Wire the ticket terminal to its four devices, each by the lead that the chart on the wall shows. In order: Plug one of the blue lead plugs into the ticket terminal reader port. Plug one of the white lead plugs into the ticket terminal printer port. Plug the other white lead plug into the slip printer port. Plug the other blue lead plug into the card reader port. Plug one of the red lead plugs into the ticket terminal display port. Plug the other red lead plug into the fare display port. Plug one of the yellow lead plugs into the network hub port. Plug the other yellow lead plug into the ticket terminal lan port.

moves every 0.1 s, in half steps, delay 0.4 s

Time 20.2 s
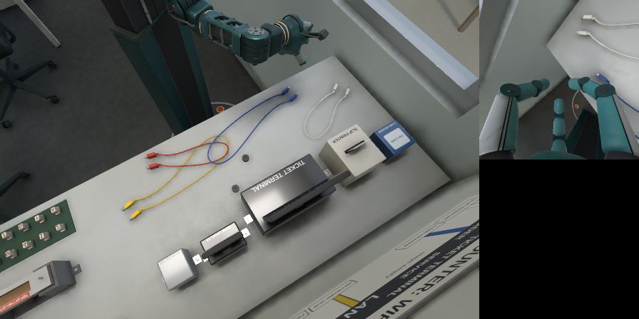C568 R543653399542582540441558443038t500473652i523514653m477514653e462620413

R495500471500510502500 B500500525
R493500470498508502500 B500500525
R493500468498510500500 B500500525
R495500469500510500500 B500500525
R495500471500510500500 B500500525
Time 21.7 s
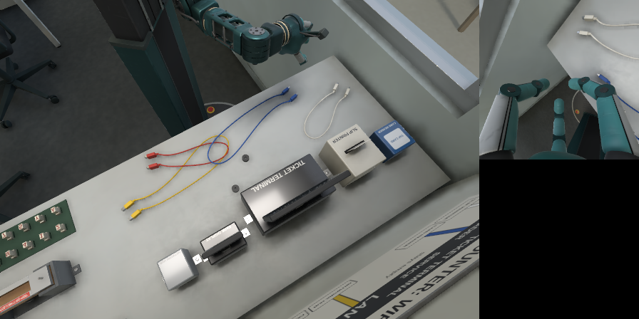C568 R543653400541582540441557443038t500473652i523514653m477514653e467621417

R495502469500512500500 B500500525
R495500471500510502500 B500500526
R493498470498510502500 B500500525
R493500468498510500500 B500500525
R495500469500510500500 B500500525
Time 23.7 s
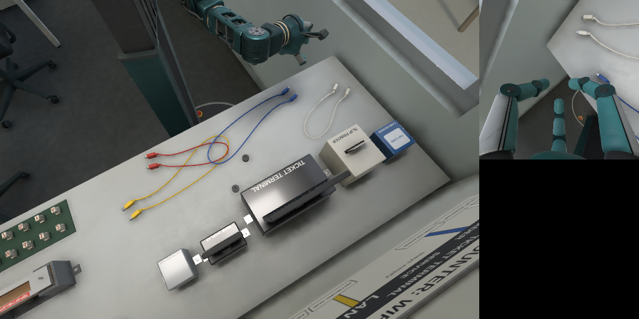C568 R543653399542582540441558443038t500473652i523514653m477514653e471621420

R494500475500510500500 B500500520
R494500475500510502500 B500500520
R496500477498508502500 B500500520
R496500477498506500500 B500500519
R496500477500508500500 B500500518
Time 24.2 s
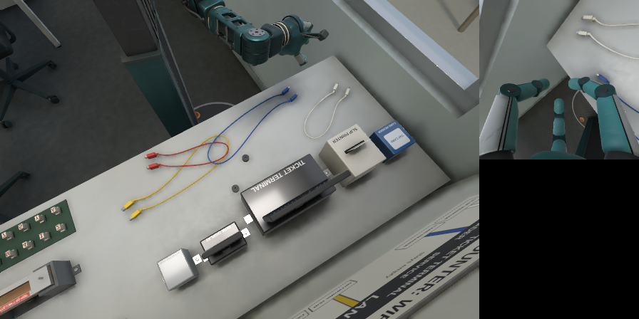C568 R543653399542581540441558444038t500473652i523514653m477514653e472621420

R496500477500508500500 B500500518
R496500477500508500500 B500500517
R496500479500506500500 B500500517
R496500479500506500500 B500500516
R496500479500508500500 B500500516
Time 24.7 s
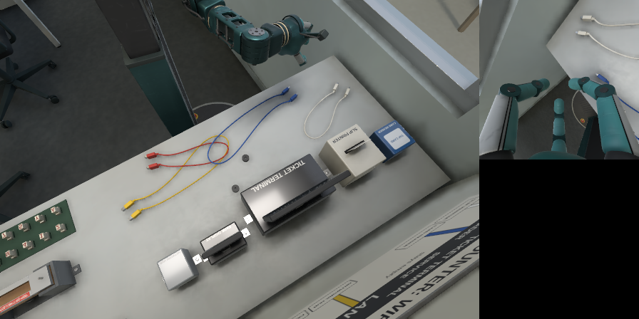C568 R543653399542582540440557444038t500473652i523514653m477514653e472621421

R496500479500508500500 B500500515
R497500481500506500500 B500500515
R497500481500506500500 B500500514
R497500481500506500500 B500500513
R497500483498506502500 B500500513
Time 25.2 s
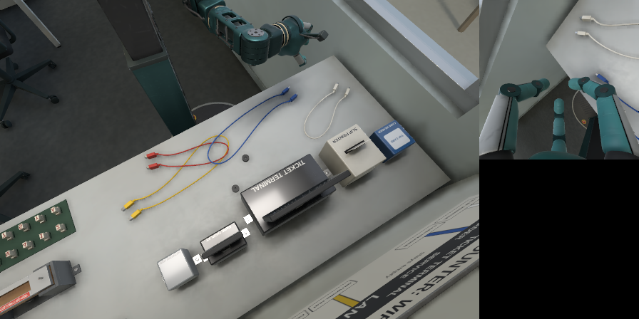C568 R543653398542582540440558444038t500473652i523514653m477514653e472621421

R497500485498506502500 B500500512
R497500485500504500500 B500500512
R497500485500504500500 B500500511
R497500485500504500500 B500500510
R499500486500504500500 B500500510
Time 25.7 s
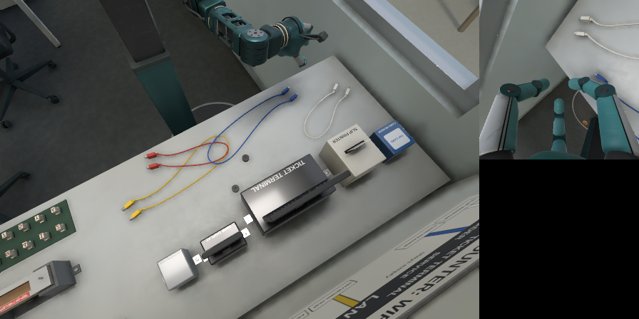C568 R543653398542582539440557444038t500473652i523514653m477514653e472621421

R498500487500504500500 B500500509
R498500487500506500500 B500500509
R498500489 B500500508
R497500491500504500500 B500500507
R498500489 B500500506
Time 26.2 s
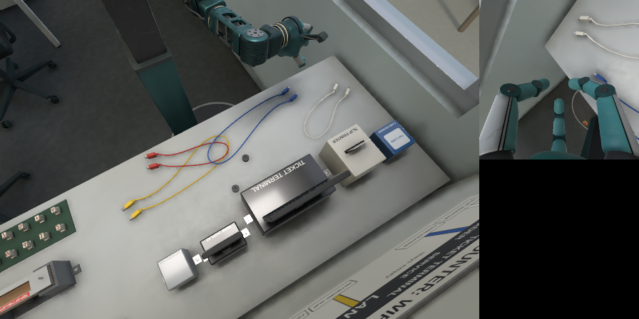C568 R543653398542582539440557444038t500473652i523514653m477514653e473621421

R498500489500502500500 B500500506
R499498492500502500500 B500500505
R499498494500502500500 B500500505
R499500494500502500500 B500500504
R499500496500502500500 B500500503
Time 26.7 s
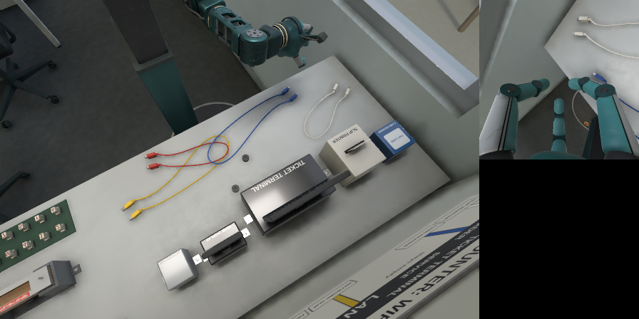C568 R543653397542582539440558445038t500473652i523514653m477514653e473621420

R499500496 B500500502
R499500496500502500500
R499500496 B500500501
hold
R500500498
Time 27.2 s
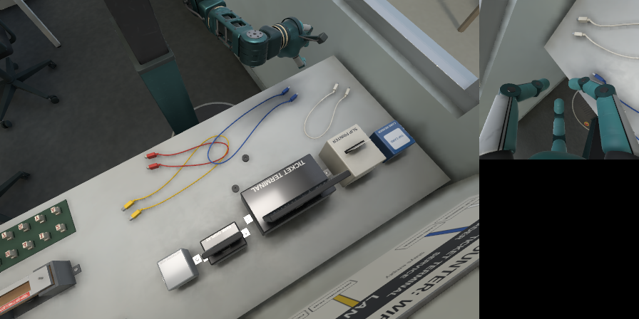C568 R543653397543582539439558445038t500473652i523514653m477514653e473621420

R500500498500502500500
hold
hold
Rt500512501
Rt500518497
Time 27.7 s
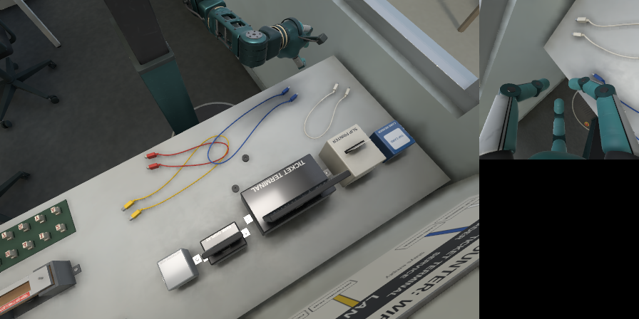C568 R543653396543582539439558446038t500473652i523514653m477514653e473621420

Rt500527487
Rt500529481
Rt500526478
Rt500520480
Rt500517482
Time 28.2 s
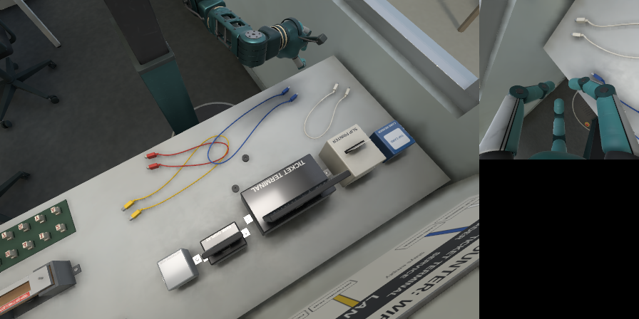C568 R543653396543582538439558446025t500491649i523514653m477514653e473621420

Rt500513480
hold
Rt500503493
Rt500500495
Rt500500496
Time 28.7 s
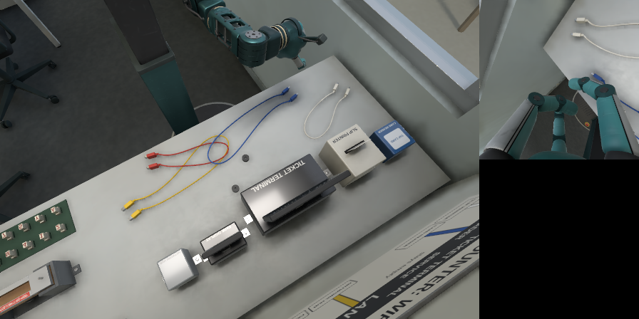C568 R543653396543582538439558446037t500526617i523514653m477514653e473621420

Ri492495500m508495500
hold
hold
hold
Rt500500501
Rt500500502
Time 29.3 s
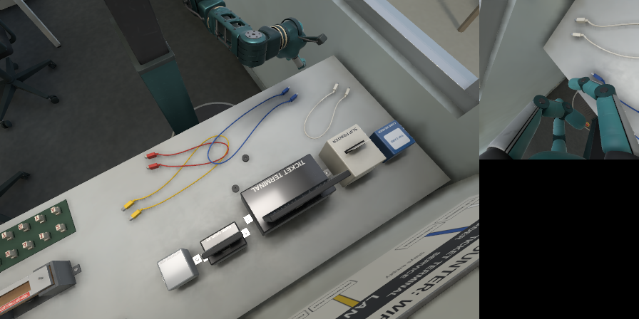C568 R543653396543582538439558446034t500529605i520512653m480512653e473621420

hold
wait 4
R496506489
R490512476
R486516465
R483520458
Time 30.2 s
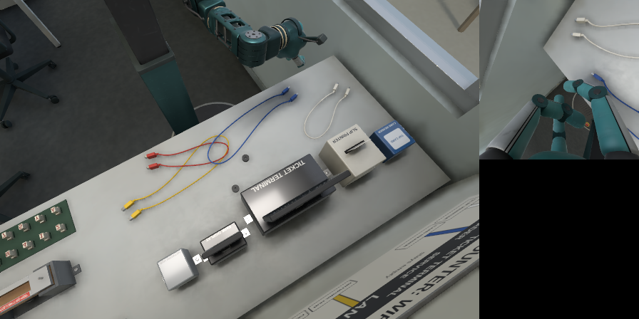C568 R543653396543582538439558446027t500529607i515509653m485509653e473621420

R481526450
R478532443
R479530446498498502500
R482522454
R490512474
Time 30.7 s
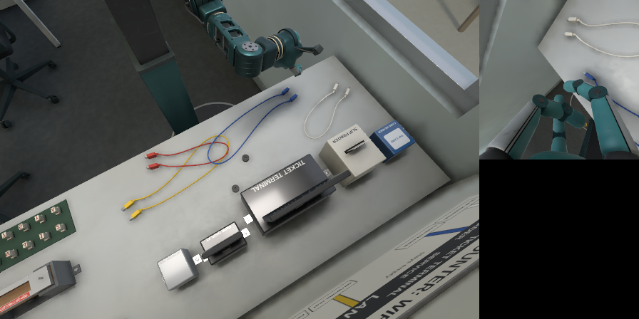C568 R539657388543581539439558446027t500530607i515509653m485509653e475621414

hold
R500500502500500500500
R500500502
hold
hold
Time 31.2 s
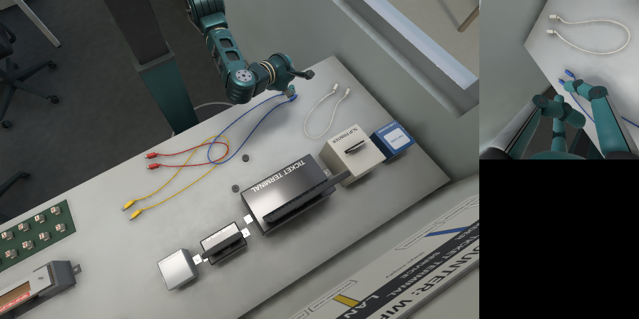C568 R535663377543582539439558445027t500530607i515509653m485509653e477620407

R500510500e500510500
R500526500e500528500
R500540500e500540500
R500546500e500542500
R500544500e500540500
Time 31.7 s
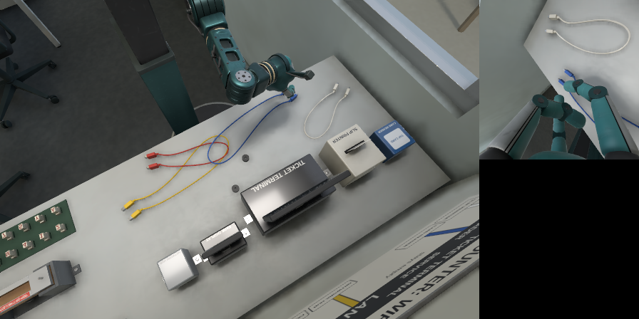C568 R535663377543582538439558445027t500529607i515509653m485509653e477620407

R500534500e500540502
R500518500e500526502
hold
hold
hold
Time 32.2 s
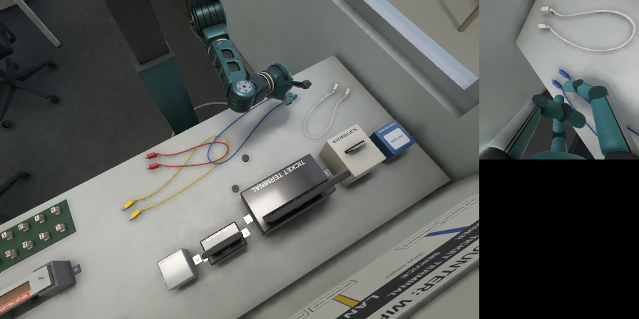C568 R535674377543582538439558445027t500530607i515509653m485509653e477631407

hold
R500500500
hold
hold
hold
hold
